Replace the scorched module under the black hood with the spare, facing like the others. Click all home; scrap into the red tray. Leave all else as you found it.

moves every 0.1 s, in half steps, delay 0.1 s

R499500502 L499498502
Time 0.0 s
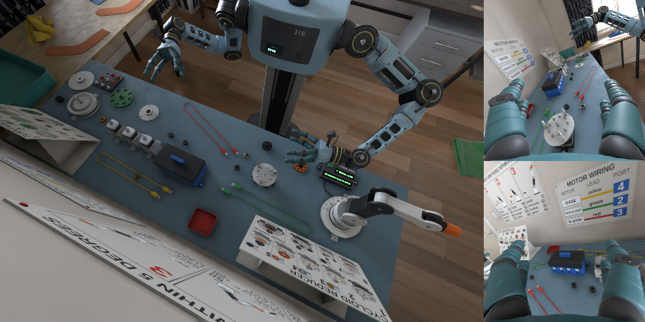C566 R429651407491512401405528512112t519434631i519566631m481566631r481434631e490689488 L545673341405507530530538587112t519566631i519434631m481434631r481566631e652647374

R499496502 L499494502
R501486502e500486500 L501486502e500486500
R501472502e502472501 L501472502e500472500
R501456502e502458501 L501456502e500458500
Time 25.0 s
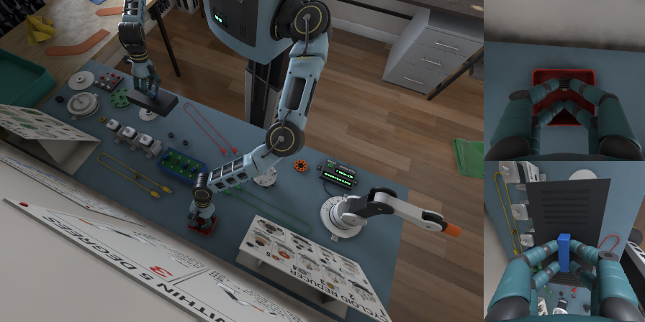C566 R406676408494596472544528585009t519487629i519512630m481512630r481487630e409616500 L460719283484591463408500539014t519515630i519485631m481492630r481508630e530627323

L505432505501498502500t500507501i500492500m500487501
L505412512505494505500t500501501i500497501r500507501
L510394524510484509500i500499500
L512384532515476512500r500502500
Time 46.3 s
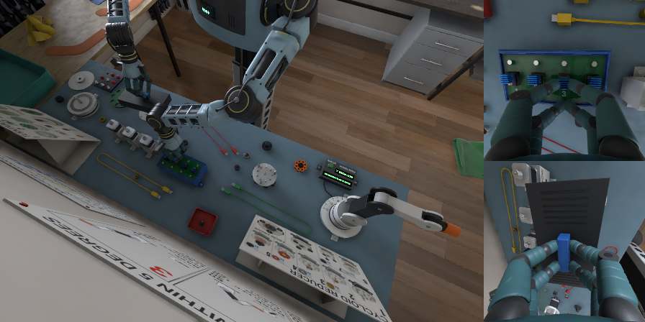C566 R398676407498596472533528590009t518486630i519512630m481512630r481487630e389616498 L432706348501598481411510544006t519511630i519488630m481497630r481506630e502625349

L502514499
L502516499
L504520499
L504520501
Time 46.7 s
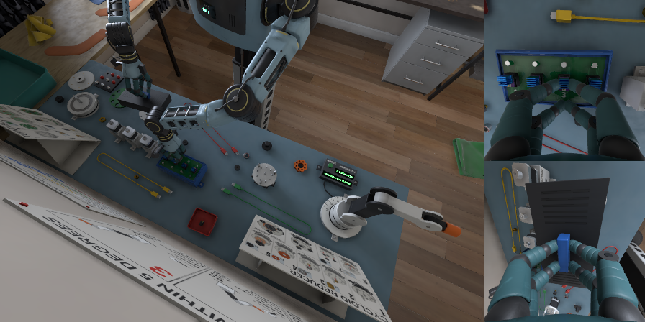C566 R398676407498596471533528590009t518486630i519512630m481512630r481487630e389616498 L431706348503599484411509544006t519511630i519488629m481497630r481506630e501625350

L504518501t500468477i500544462
hold
L504510501
L504502499
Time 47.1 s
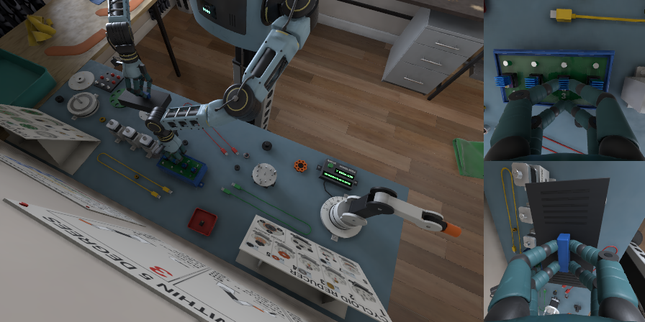C566 R398676407498596471533528590009t518486630i519512630m481512630r481487630e389617498 L431707348502599484411509544006t519510629i519487629m481497630r481506630e501625351

L504498499
L504496499
L504496501t500470480i500546461
hold
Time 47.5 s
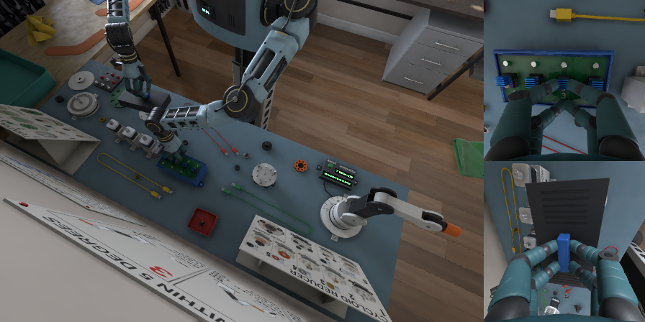C566 R398676407498596472533528590009t518486630i519512630m481512630r481487630e389617498 L431707348503599485411510544006t519509629i519487630m481497630r481506630e501625350

Li500546460
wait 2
L504494501t500483491i500528484m500526482r500474483
Lt500499500i500499500m500501500r500501500
L504492501t500502500i500498500m500498500r500502500
L504488501t500504500i500496500m500496500r500504500
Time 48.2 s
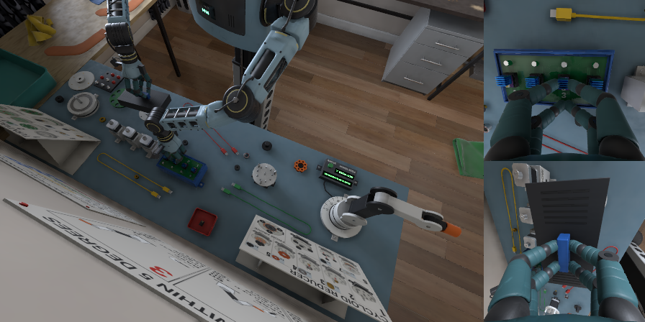C566 R398676407498596472533528590009t518486630i519512630m481512630r481487630e389616498 L431707348503599485411509544008t519510629i519486630m481496630r481507630e502625350

L504474499t500511500i500490500m500484500r500513500
L504458499t500513501i500488500m500484500r500513500
L512434495499500504500t500510501i500493500
R505498497 L524418490499500512500t500503501i500499500m500492500r500506500
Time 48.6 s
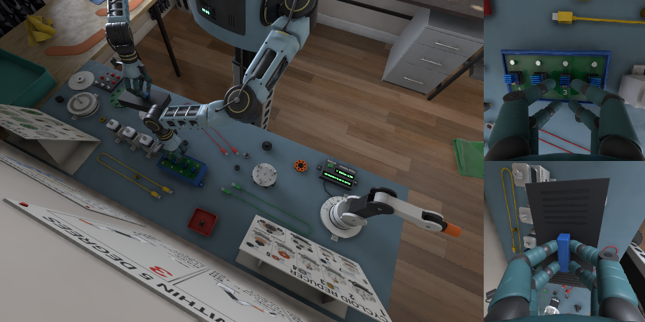C566 R398676407498596472533528590009t518486630i519512630m481512630r481487630e389616498 L432703348503599485411509544026t519520630i519478631m481485631r481516631e503624348

R512492487 L547410480497502526500
R521486468502502501500 L573410468496502536500r500502500
R536476444502504499500 L594420459496502536500
R548472422504504499500 L606436454495502532500
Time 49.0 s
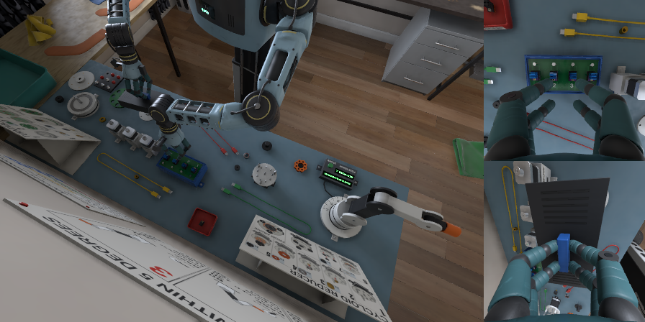C566 R399675405498596472533527590009t518486630i519512630m481512630r481487630e389619496 L438688345489598483411498545031t519523631i519476630m481478631r481522631e518618337

R557474406504504499500t501529485r499545462 L613462450495502519500
R559480398504506499500 L616482447494500507500
R562486395505506497500 L617494445495500496500
R564492393 L619500445494498490500
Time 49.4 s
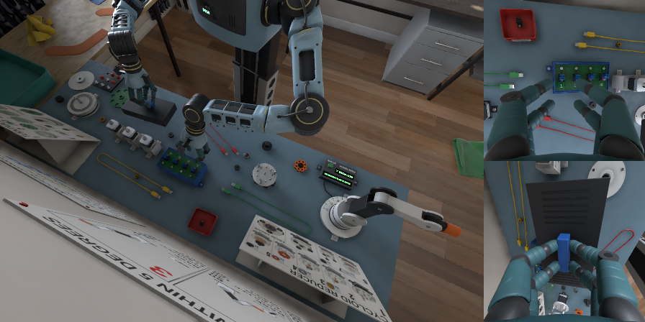C566 R408671389498597475536524590009t519486630i519512630m481512630r481487630e392633476 L457679336474594479412486546030t519523631i519476630m481477631r481523631e545613332

R566496394502504499500 L619504445493498488500
R564498393502506499500e548516376 L618510447493498488500
R564502395503506497500 L614518448493498488500
R561510397503506497500 L606524452494498490500
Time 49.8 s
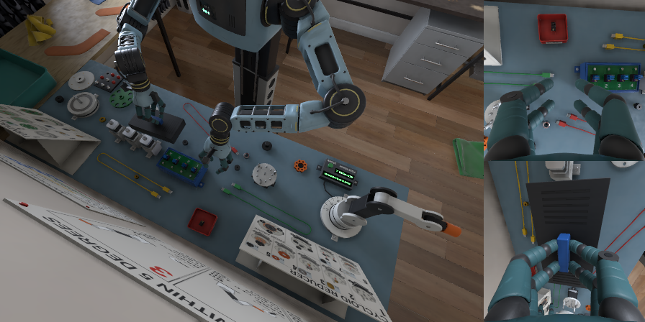C566 R420671369499598478539520590009t519486630i519512630m481512630r481487630e399638452 L478679325480595475411493546030t519523631i519476630m481477631r481523631e563607334

R558526400502506499500 L585524461494498492500
R555542405502506499500 L563520474
R546558421501506498500 L535512487
R535568439501504498500
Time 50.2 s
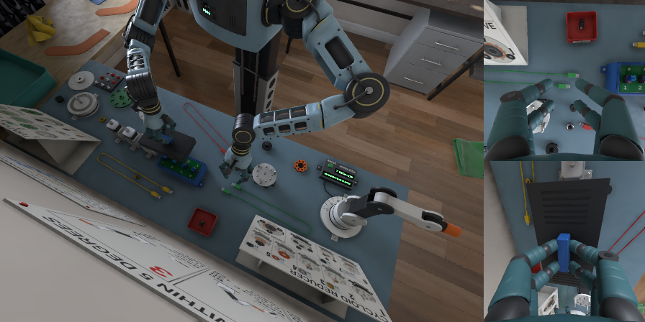C566 R431675351500598482543516589009t519486630i519512630m481512630r481487630e409637433 L495684317484595472411498545030t519523631i519476630m481477631r481523631e574604339

R521566462
R509554482
R503534497
hold
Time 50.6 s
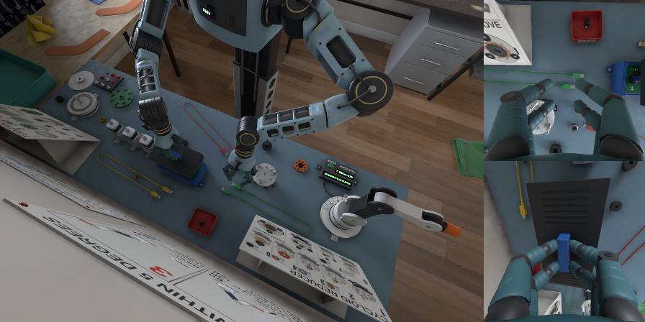C566 R436686341500599483544515589009t519486630i519512630m481512630r481487630e417636425 L496685316485595472411499545030t519523631i519476630m481477631r481523631e575603339

hold
hold
hold
hold
hold
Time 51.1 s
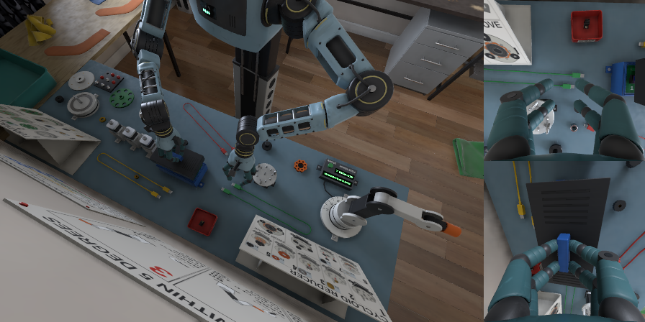C566 R436688341500598482544516588009t519486630i519512630m481512630r481487630e417637426 L496685316485595472411499545030t519523631i519476630m481477631r481523631e575603339

hold
hold
R496498505 L499498504
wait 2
L499498504
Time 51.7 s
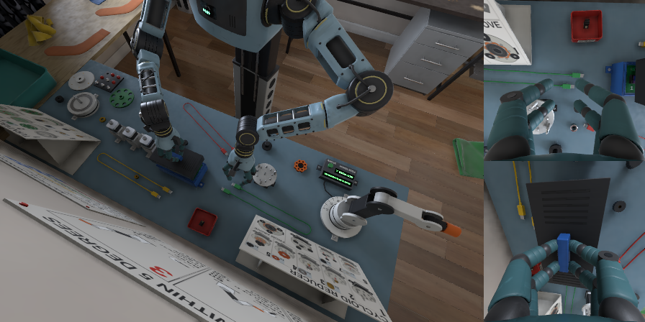C566 R435688342500598482544516588009t519486630i519512630m481512630r481487630e417637426 L496684316485595472411499545030t519523631i519476630m481477631r481523631e575603339

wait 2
R501516504498502501500
R501534504495504503500
R501542504
R501540502496502501500
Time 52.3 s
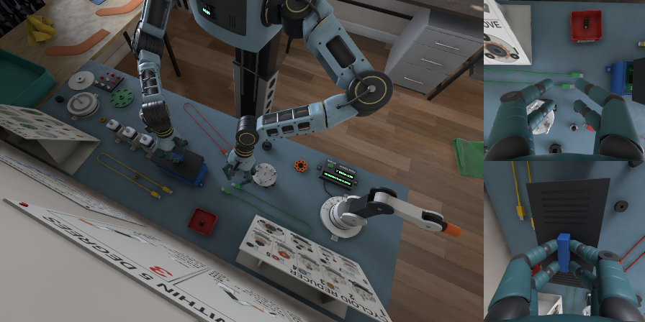C566 R435691342499598481545517588009t519486630i519512630m481512630r481487630e417638427 L496684317485595472411499545030t519523631i519476630m481477631r481523631e575603339

R501530502t500529484i500456455
R501524504
R501520504
R499520504
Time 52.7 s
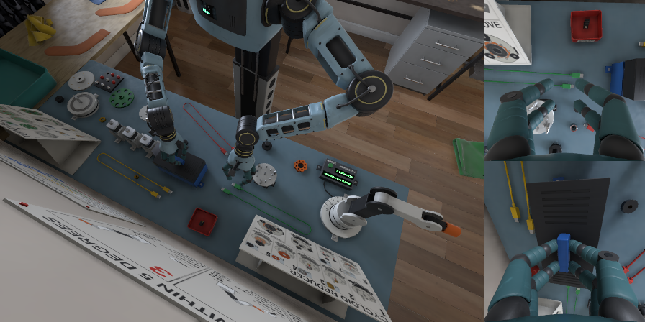C566 R435698342499598480546519587009t519486630i519512630m481512630r481487630e419639428 L496684317485595472411499545030t519523631i519476630m481477631r481523631e575603339

R499524504
R499530504
R499530502502500501500t500533478i500457463m500456461r500546460
R499526502
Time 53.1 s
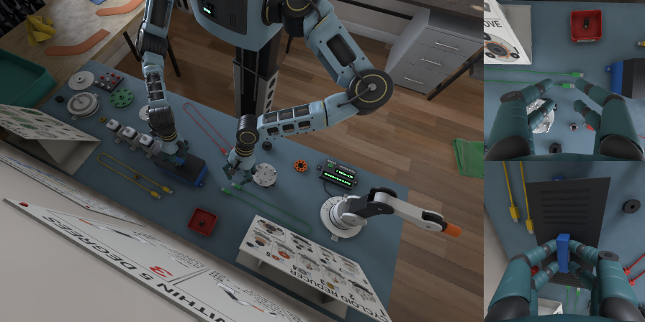C566 R436699342498598478546520587009t519486630i519511629m481511629r481486630e419639427 L496684317485595472411499545030t519523631i519476630m481477631r481523631e575603339

R498518501
R497512503
R499506504
R499504504
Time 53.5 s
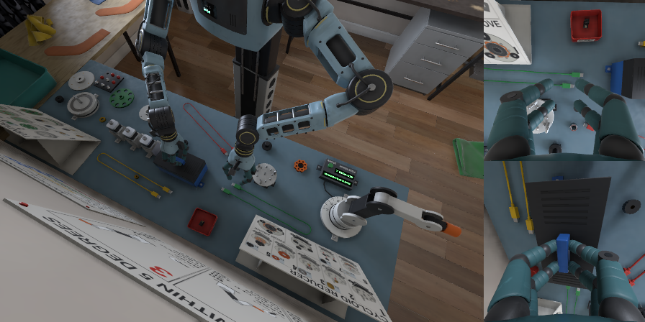C566 R436699342498598479545520587009t519486630i519511629m481511629r481486630e419639427 L496684317485595472411499545030t519523631i519476630m481477631r481523631e575603339

hold
R499504504
hold
hold
R499502502t500518491i500474485m500473484r500528484
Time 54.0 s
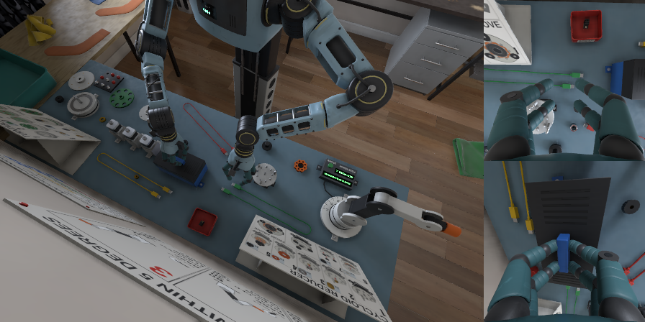C566 R436699342499598479545519587009t519486630i519511629m481511630r481486630e419639427 L496684317485595472411499545030t519523631i519476630m481477631r481523631e575603339

R499500502t500499500i500499500m500499500r500499500
R499498502t500498500i500502500m500502500r500498500
R499496502t500496500i500504500m500504500r500496500
R499496502t500490500i500512500m500512500r500490500
R499492504t500475500i500526500m500526500r500476500
R499478504t500480500r500480500
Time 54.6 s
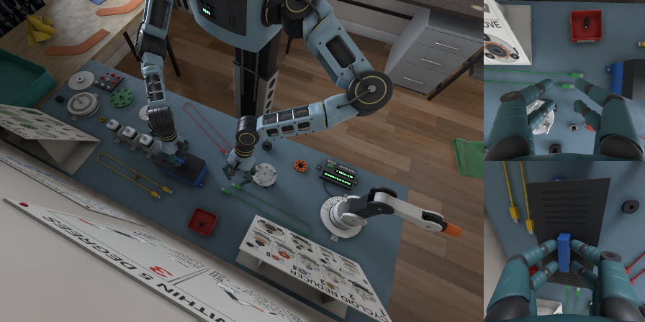C566 R435698341498598480546519587019t519481630i519516630m481516630r481482631e419639427 L496684317485595472411499545030t519523631i519476630m481477631r481523631e575603339

R500460508t500488500i500515500m500516500r500486500
R499440520498500499500i500506500m500506500
R498428539494500500500t500500501e471508531
R494426567491500502500e461518558
